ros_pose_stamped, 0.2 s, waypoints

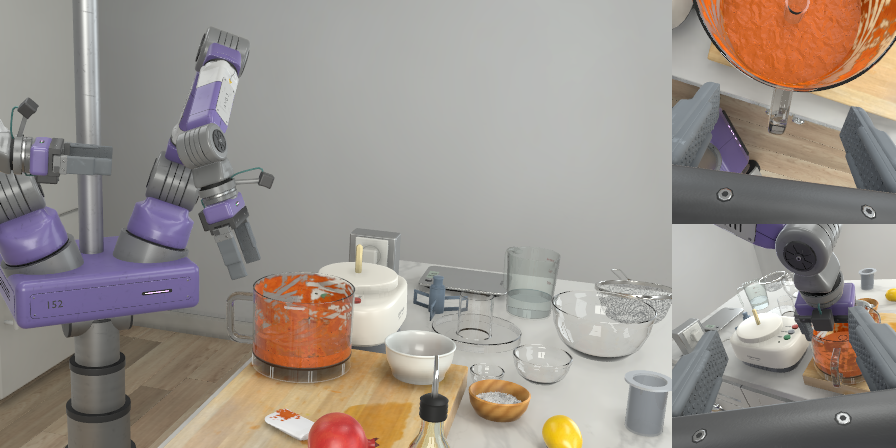R 326 -57 400, 27 96 -7, 96 -27 -4, 94. L 459 157 225, 21 29 -93, 80 -60 -1, 94. Camera 1905 -461 696, -85 47 -24, 48 88 4
right_pose: {position: {x: 0.3260, y: -0.0572, z: 0.4002}, orientation: {x: -0.590, y: -0.432, z: -0.535, w: 0.423}}
right_gripper: {position: 0.0940}
left_pose: {position: {x: 0.4591, y: 0.1570, z: 0.2247}, orientation: {x: -0.879, y: -0.440, z: -0.163, w: 0.084}}
left_gripper: {position: 0.0940}

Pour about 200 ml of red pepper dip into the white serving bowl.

right_pose: {position: {x: 0.3257, y: -0.0572, z: 0.4003}, orientation: {x: -0.590, y: -0.432, z: -0.535, w: 0.423}}
left_pose: {position: {x: 0.4582, y: 0.1565, z: 0.1930}, orientation: {x: -0.879, y: -0.441, z: -0.162, w: 0.083}}
